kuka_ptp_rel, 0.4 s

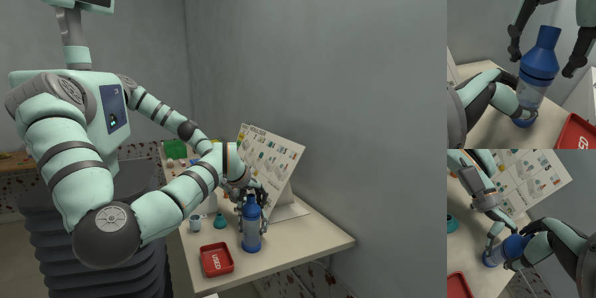R joints 30 48 -39 112 64 -76 45, 446 -174 1043, -1 0 -100, 87 50 -1, 62, tips 13 2 105, 18 76 106, 3 76 105. L joints 56 9 -86 57 -143 1 -87, 453 -171 965, -24 -78 -57, -96 29 0, 45, tips 13 -6 105, 18 -64 105, 4 -64 105. Torso joints 442. Base. Camera 310 -740 1403, 11 95 -30, 99 -13 -4

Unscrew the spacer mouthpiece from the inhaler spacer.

R: PTP_REL {A1 -2.32, A2 -18.68, A3 3.66, A4 0.01, A5 -11.91, A6 -45.05, A7 57.48}
R: GRIP(55.6)
R: SET_thumb({thumb_x 0.0, thumb_y 3.7, thumb_z 0.0})
R: SET_index({index_x 0.1, index_y -2.7, index_z 0.1})
R: SET_middle({middle_x 0.0, middle_y -4.4, middle_z 0.0})
L: PTP_REL {A1 0.01, A2 0.00, A3 0.03, A4 0.05, A5 -0.03, A6 0.08, A7 -0.02}
L: GRIP(30.3)
